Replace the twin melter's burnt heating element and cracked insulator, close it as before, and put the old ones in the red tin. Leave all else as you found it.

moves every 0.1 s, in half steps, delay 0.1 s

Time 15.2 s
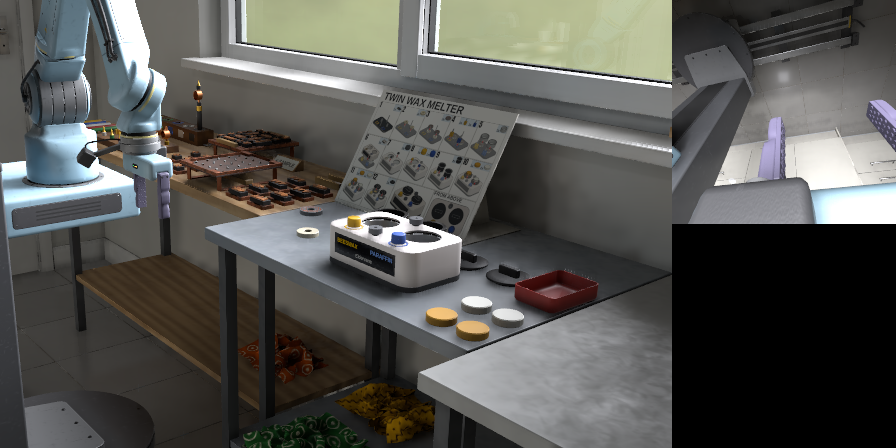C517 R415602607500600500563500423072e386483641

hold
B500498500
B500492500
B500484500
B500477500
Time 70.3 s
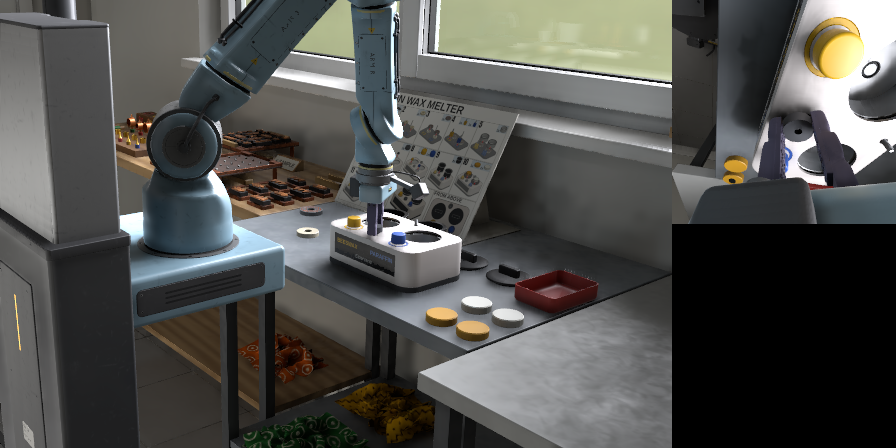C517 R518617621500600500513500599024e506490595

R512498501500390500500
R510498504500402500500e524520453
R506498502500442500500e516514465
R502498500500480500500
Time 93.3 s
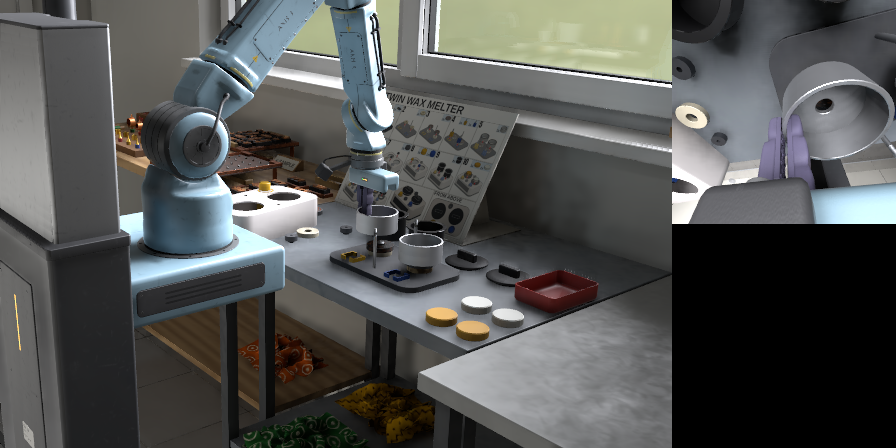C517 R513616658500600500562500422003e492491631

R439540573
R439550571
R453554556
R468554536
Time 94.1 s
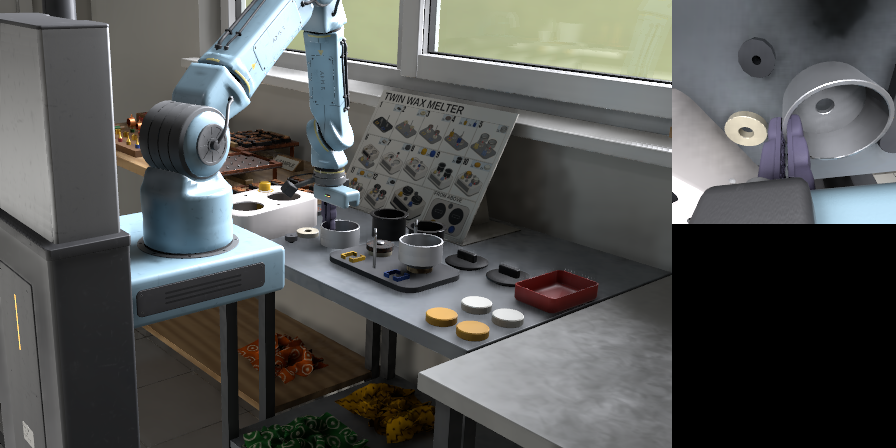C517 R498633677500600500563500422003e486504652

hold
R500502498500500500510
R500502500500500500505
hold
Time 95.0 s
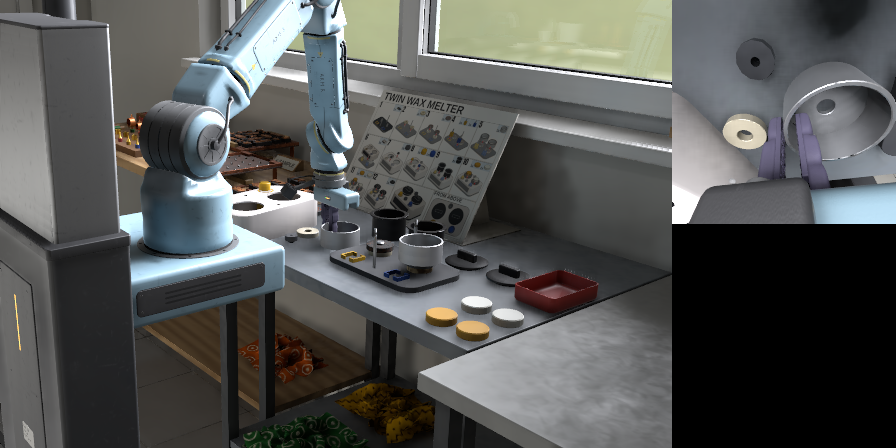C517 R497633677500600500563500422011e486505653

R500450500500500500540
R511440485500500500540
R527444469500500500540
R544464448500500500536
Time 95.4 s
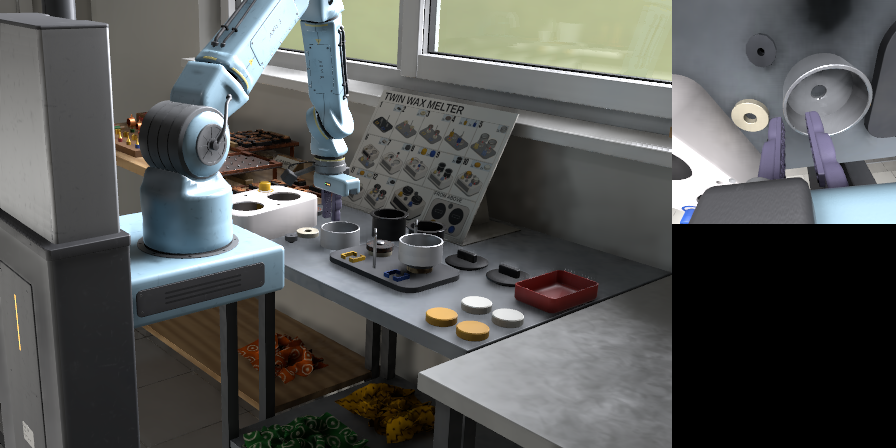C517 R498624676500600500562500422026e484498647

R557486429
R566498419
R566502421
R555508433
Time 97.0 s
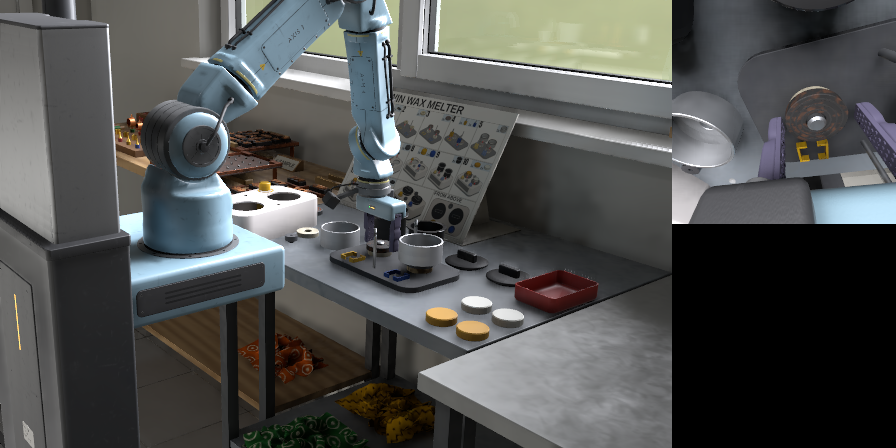C517 R519631651500600500563500422062e503502633

R500500500
R502500500500500500483
hold
hold
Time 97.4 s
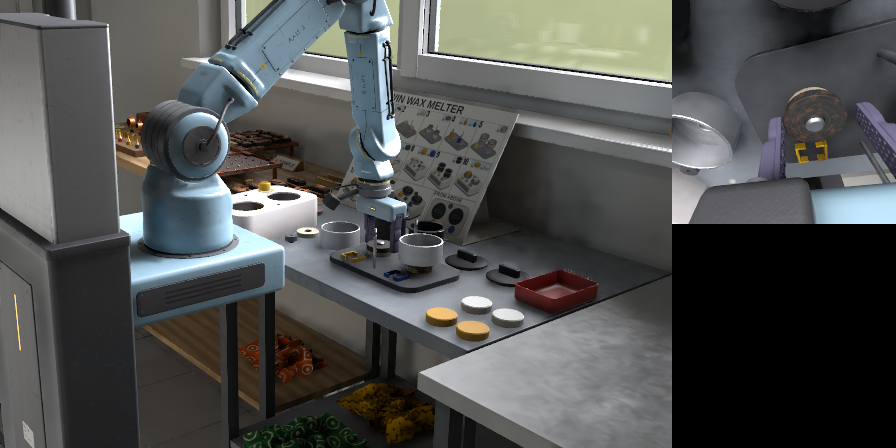C517 R519631650500600500562500422060e503502633

hold
hold
hold
hold
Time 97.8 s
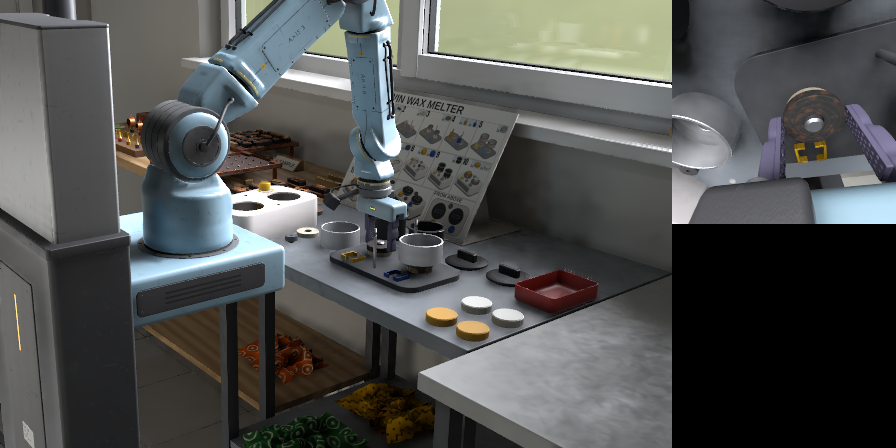C517 R519631650500600500562500422053e503502633

hold
R500478500
R500454500
R500430500e474450455
R500424500
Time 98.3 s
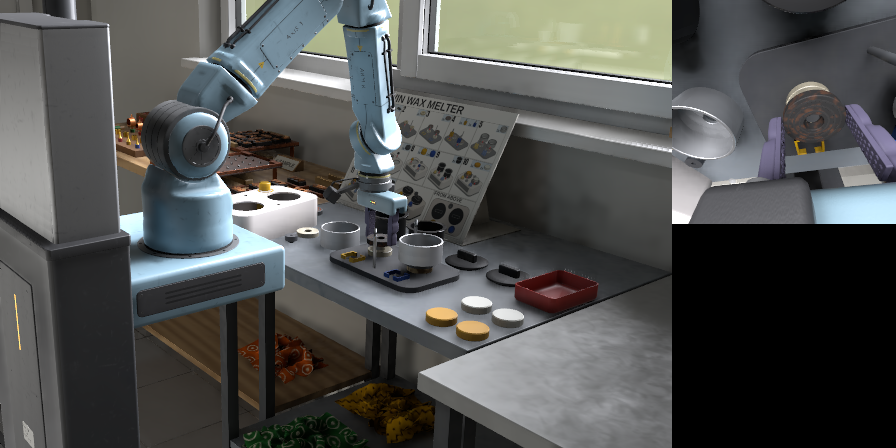C517 R519626650500600500562500422053e501498630

R500446498
R498482500
R500500502
hold
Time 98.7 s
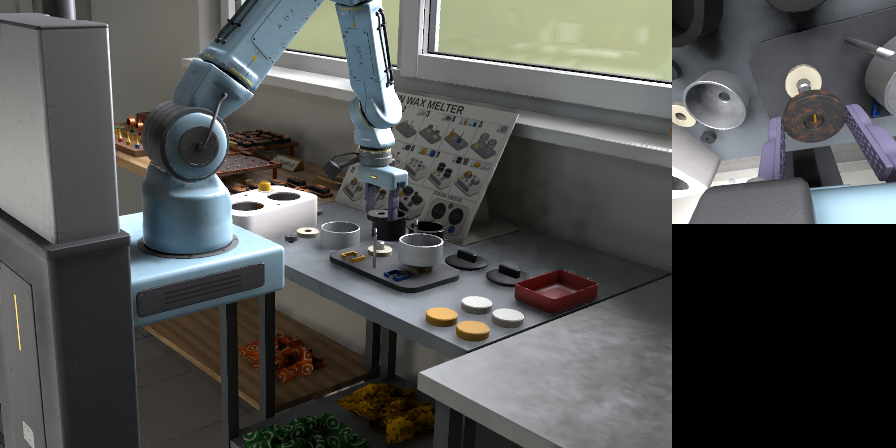C517 R519615650500600500563500422053e496491623

R504498498
R518488491500504500500
R537478482500508500500
R561482471500514500500
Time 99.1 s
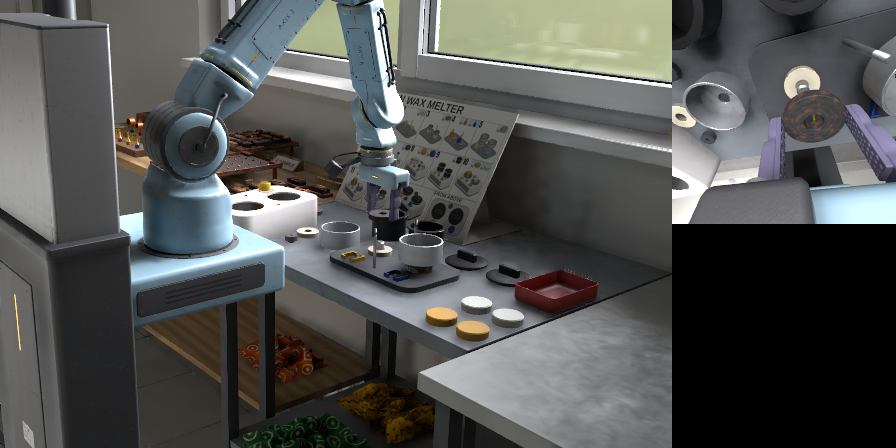C517 R521614650500600500562500421053e497490622

R578492462500518500500
R588498458500520500500
R594498456500520500500
R592502456500520500500
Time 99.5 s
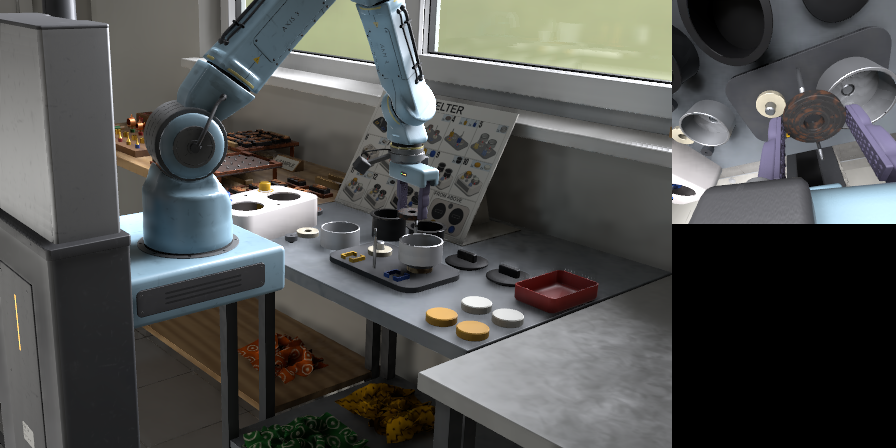C517 R536612642500600500551500414053e503492614

R592502456500522498500
R592504456500522498500
R594502456500520500500
R592504456500520500500
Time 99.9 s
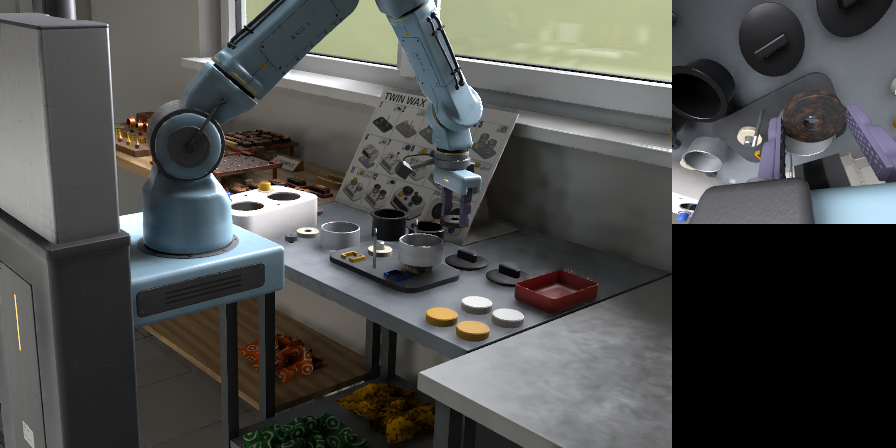C517 R556612632500600500537500407053e511498607

R592504456500520500500
R592504456500520500500
R594502454500522500500
R592502456500522498500
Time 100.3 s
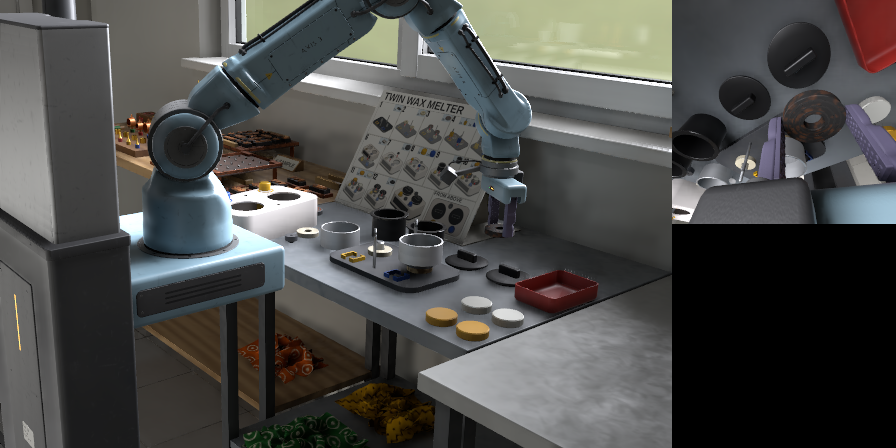C517 R579613621499600500521500402053e522509601

R590504458500520498500
R588506458500518500500
R584510460500518500500
R565530469500514498500
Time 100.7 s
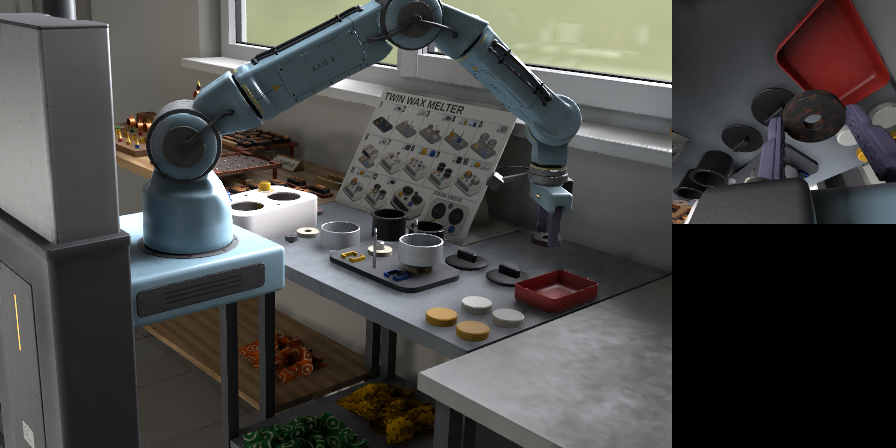C517 R598614611499600500506500400053e531523598

R541548482500510498500
R520552491
R506542498
R500524500
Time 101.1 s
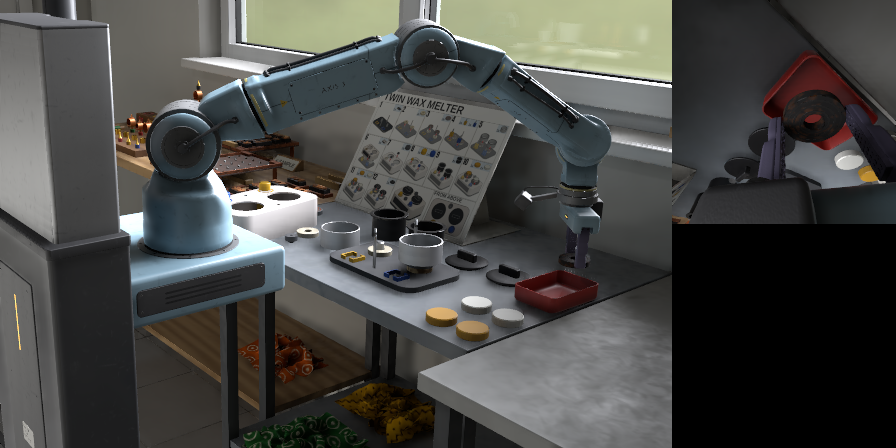C517 R606623608500600500500500400053e535533597

hold
hold
hold
R492510500500506500500e500498492
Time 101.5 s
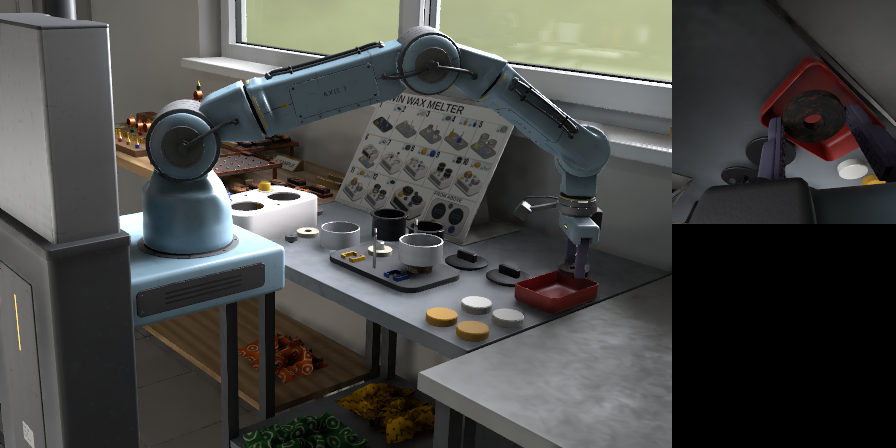C517 R606626608500600500500500400053e536535597

R484522499500512500500e502498494
R488534499
R496540500
R500536500
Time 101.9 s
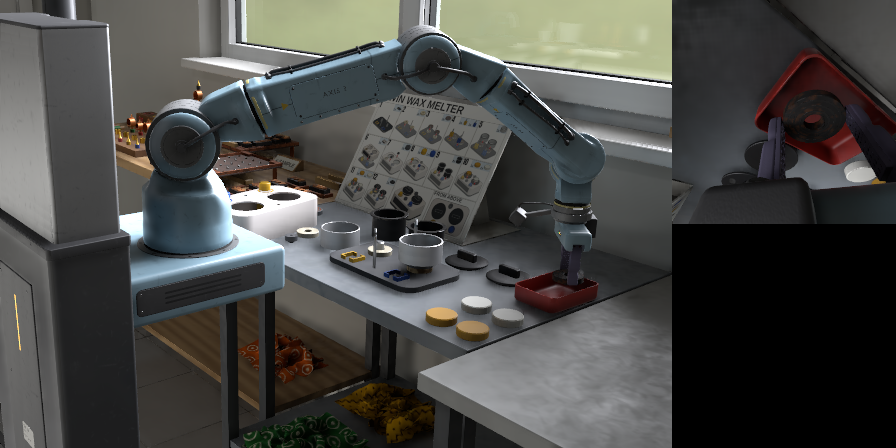C517 R604631608500600500494500400053e536537597

R500526500
hold
R500504500
R500500500
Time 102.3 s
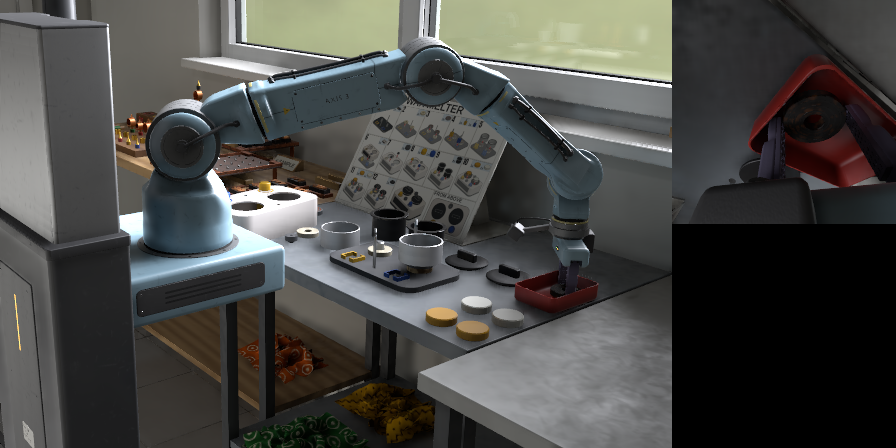C517 R604636608500600500494500400053e537539597

hold
hold
R500502500
R500504500
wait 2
R500504500500500502510
R500502500500500500505
hold
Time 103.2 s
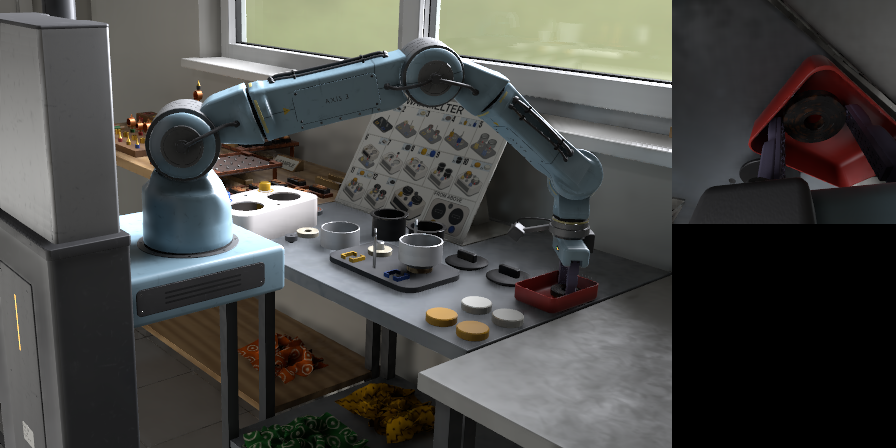C517 R604636608500600500494500400055e537539597

R500494502
R500482504
R500462504
R500438502
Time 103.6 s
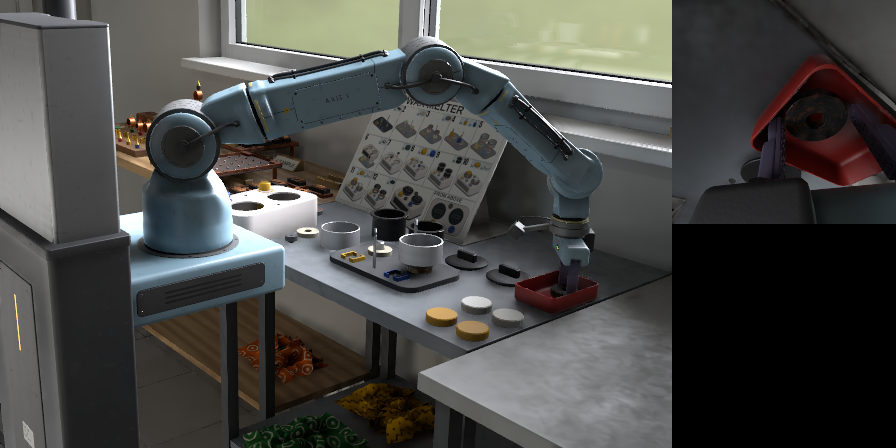C517 R604635608500600500494500400058e537538597

R498424502500500502504
R487424513
R471438529500498500500
R450464550500494500500
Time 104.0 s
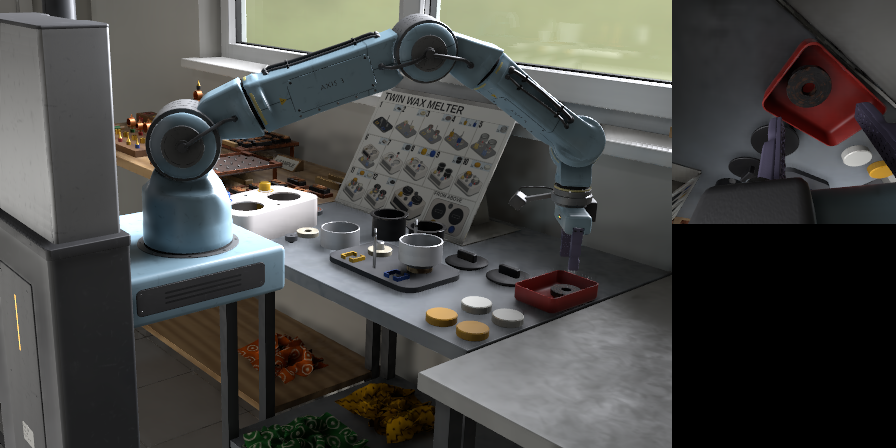C517 R603620609500600500494500400062e533528598

R435486567500494500500
R427500573500494500500
R425502576500492500500
R425502576500492502500
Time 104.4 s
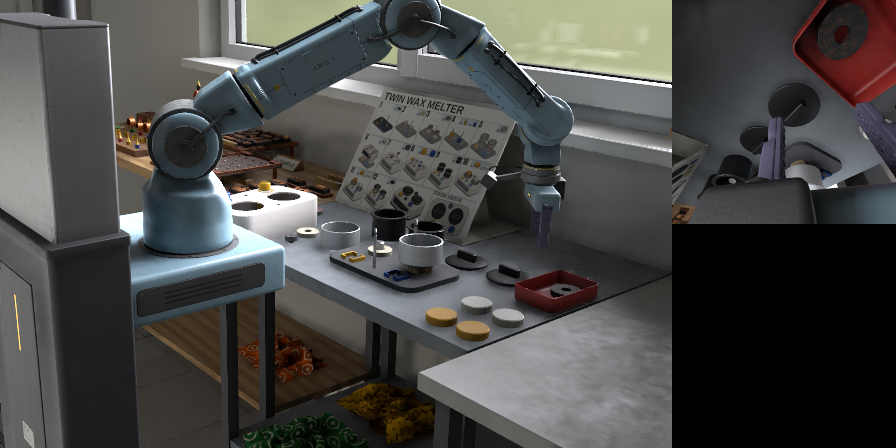C517 R590615622500600500498500400062e526516605

R426502578500494502500
R426502578500494500500
R423502576500494500500
R423502576500492500500e468478540
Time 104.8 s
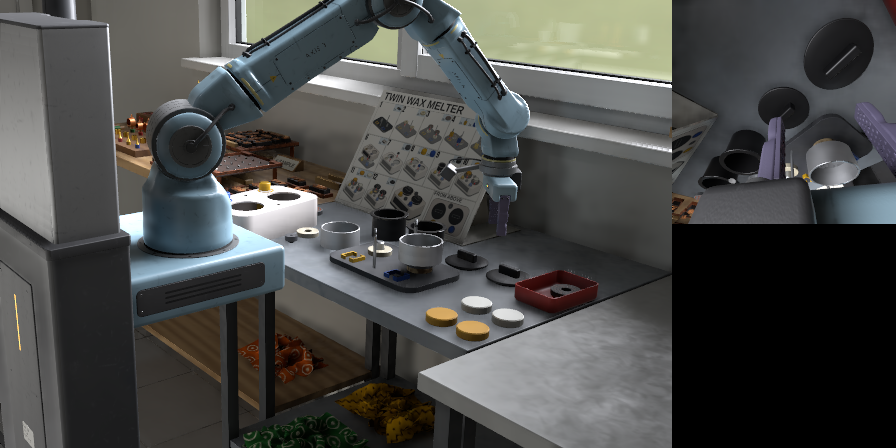C517 R574616639500600500504500400062e519510615

R423502576500492500500
R426502578500494500500
R424500580500494502500
R424502578500492502500
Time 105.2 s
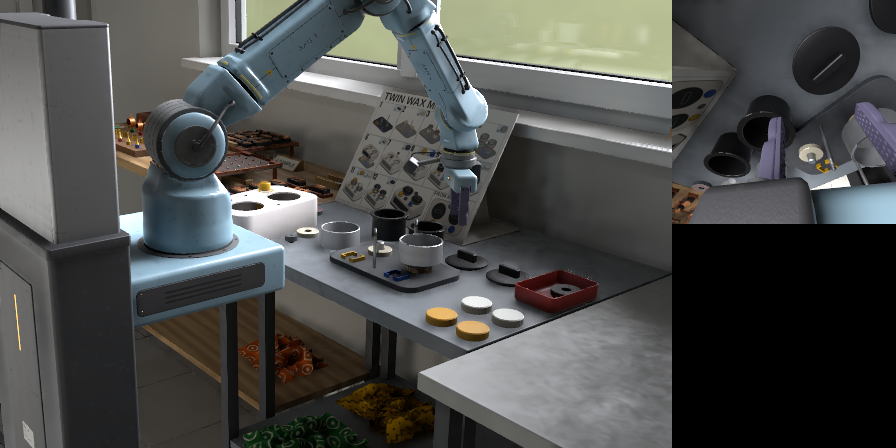C517 R558616656501600500509500400062e512505624

R425502576500492500500
R425502576500494500500
R425500576500494500500
R425502576500492500500
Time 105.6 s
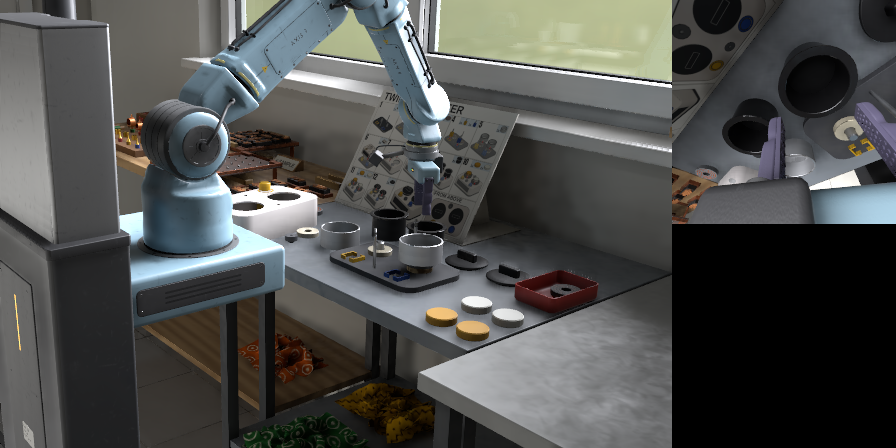C517 R542617672500600500514500401062e503504635

R425502576500492500500
R423502576500492500500
R425502576500494500500
R425502576500494502500
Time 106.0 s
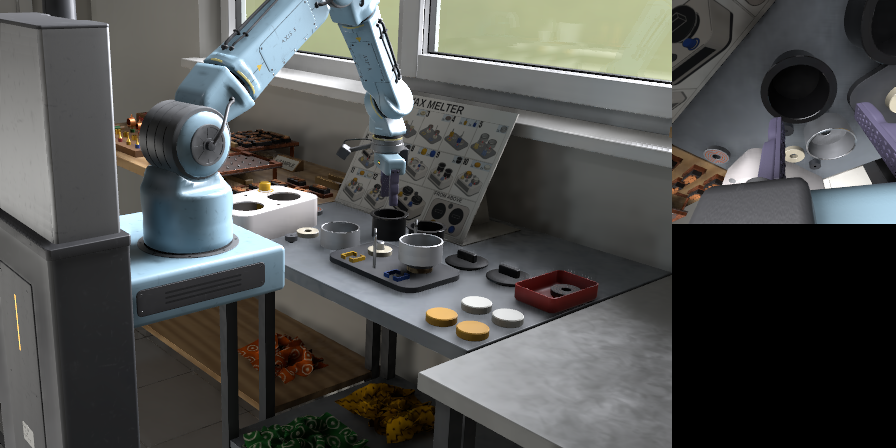C517 R526617689500600500520500402062e493504646

R425502576500494502500
R425502576500492500500
R424502578502492500500
R424502578500492500500e460520538
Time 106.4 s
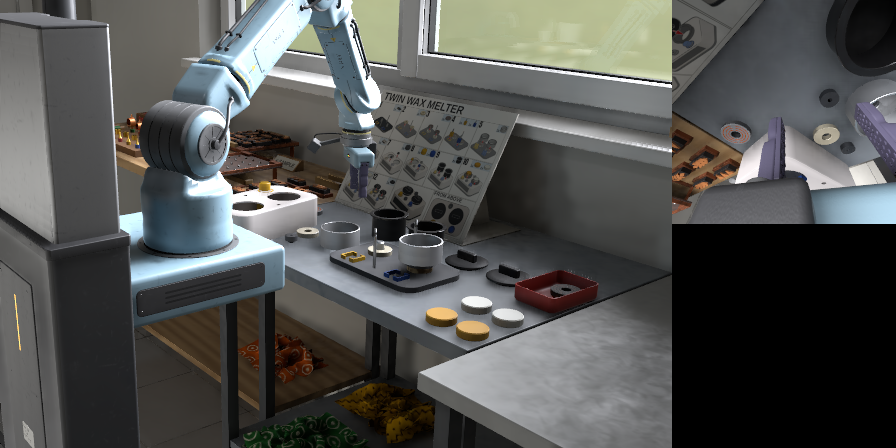C517 R510617706500600500524500403062e484507656

R425502574500494500500
R427504573500494500500
R429508571500494500500
R446528555500494500500
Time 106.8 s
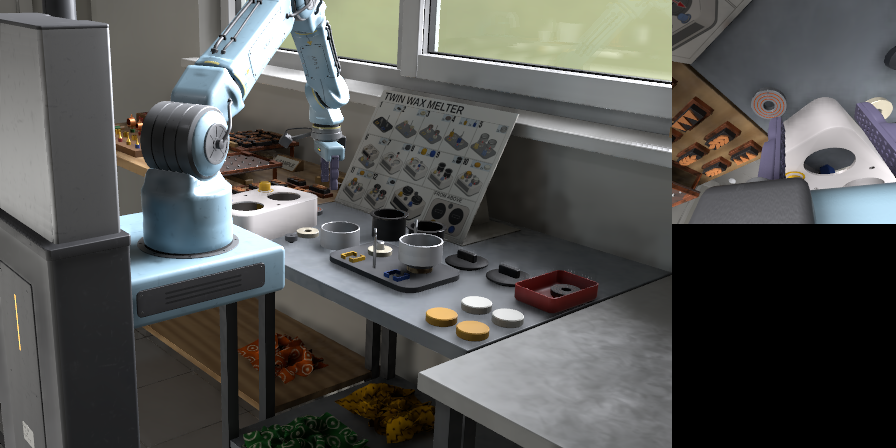C517 R494618722500600500529500404062e475512665

R466546536
R483544517
R494528504
R500512500
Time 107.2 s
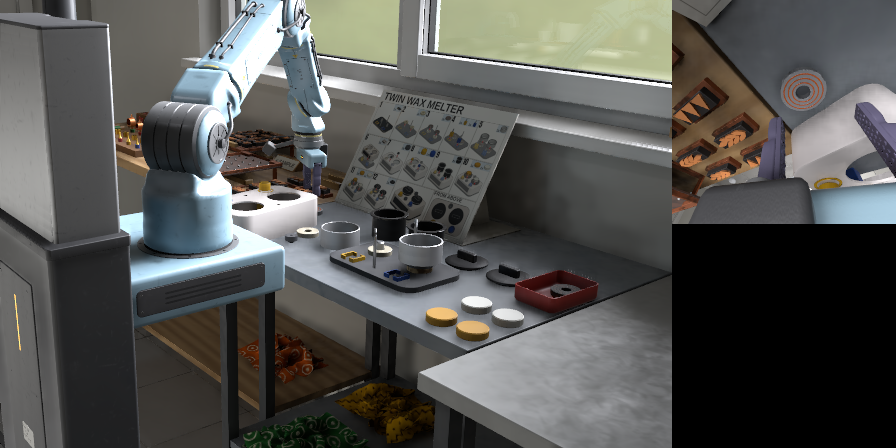C517 R485625731500600499532499405062e470520672

R502504500
hold
hold
hold
R502526504
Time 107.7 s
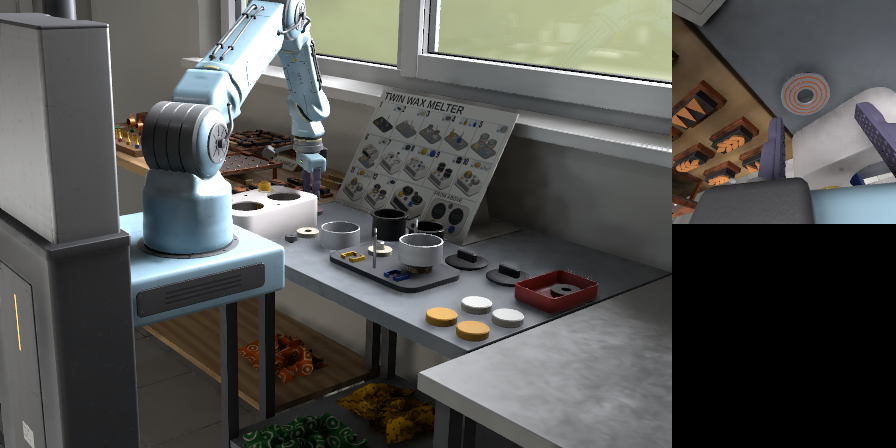C517 R485627731500600500532500405062e470521673

R502552508
R500554506
R500536502
R502516498
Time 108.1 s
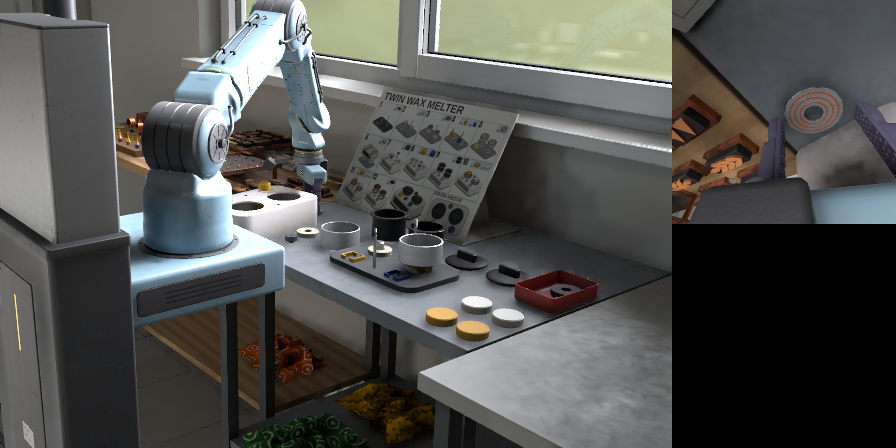C517 R486635732500600499532499405062e471527675

R502508496
hold
hold
hold
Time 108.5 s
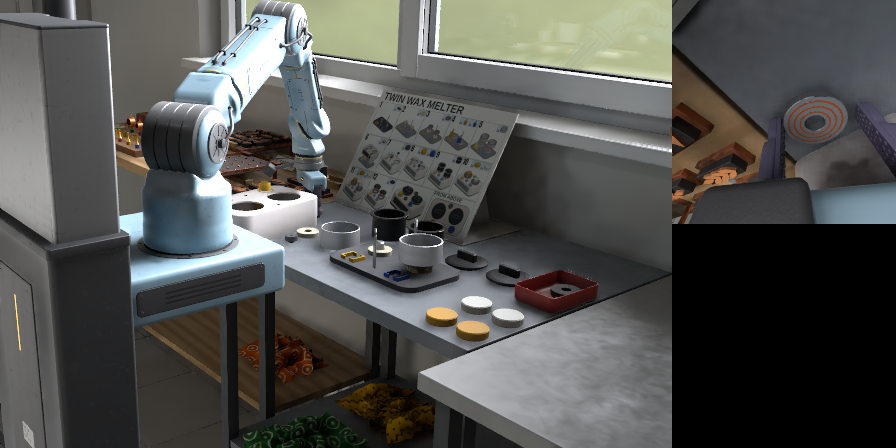C517 R486637732500600500532500405062e471529676

R500498500500500500483
hold
hold
hold
hold
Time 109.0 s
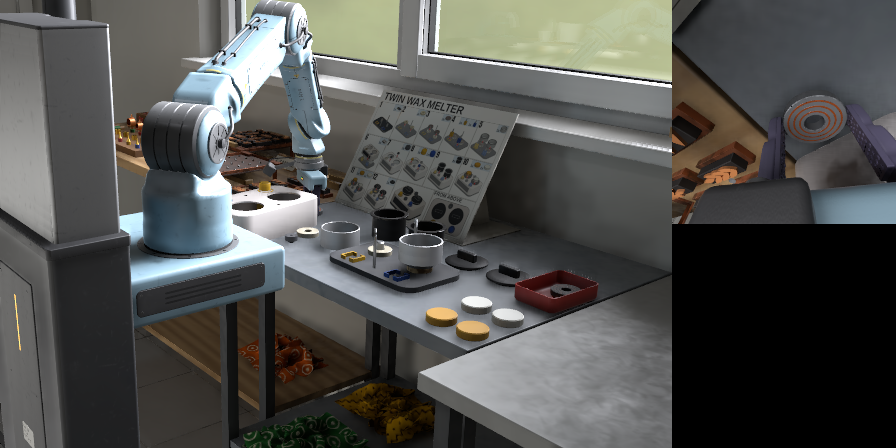C517 R486637732500600500532500405053e471528676

hold
hold
R500500500500500500490
hold
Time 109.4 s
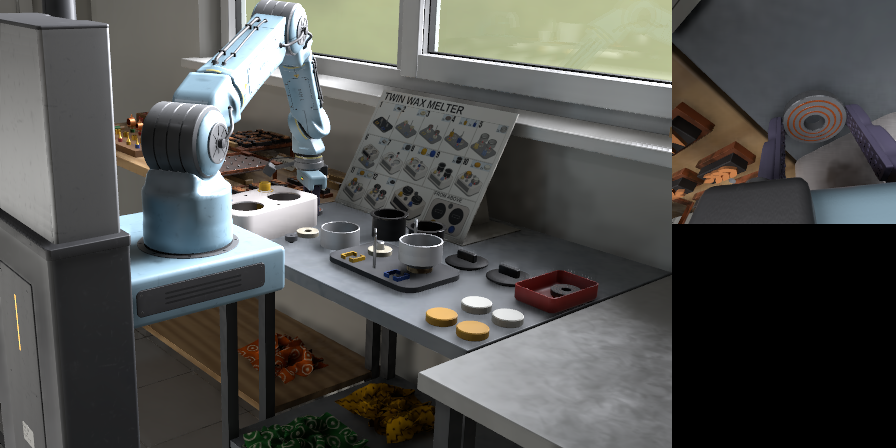C517 R486637732500600500532500405053e471528676

hold
hold
hold
R500486500
R500470500
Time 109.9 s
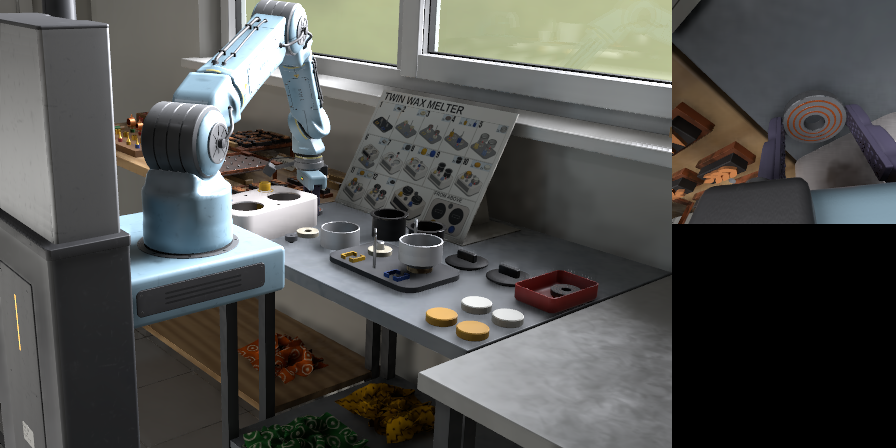C517 R486637732500600500532500405053e471528676

R500450498
R502436496
R507432484500498500500
R514438465500494500500
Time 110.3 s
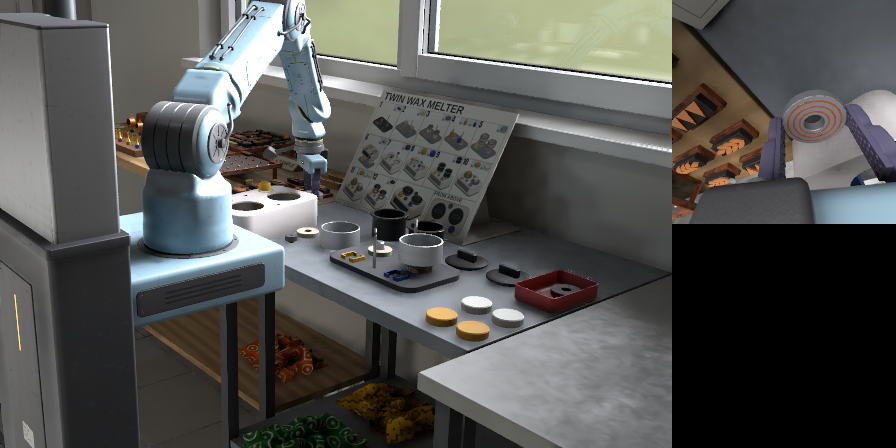C517 R486626731500600500532500405053e470522673

R525462439500492500500
R534484420500490500500
R540498410500488500500
R540500406500488500500
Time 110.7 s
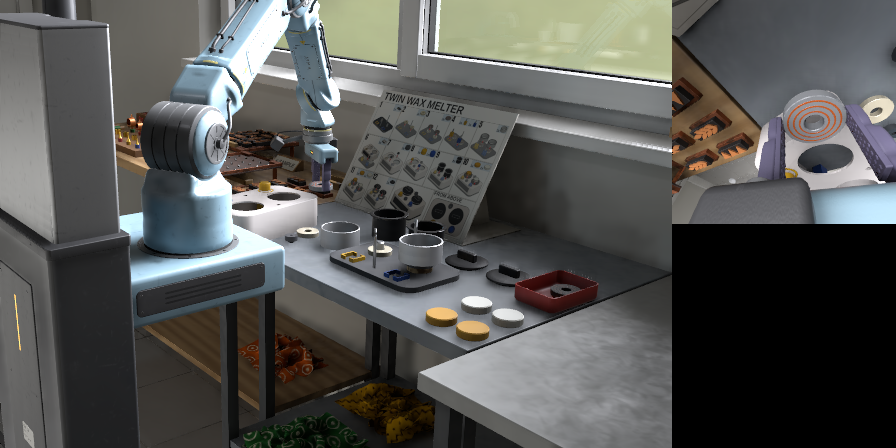C517 R492619717500600500538500408053e474510664

R542500404498488500500
R542498404498490500500
R540498406500490500500
R540500406500488500500e541474444
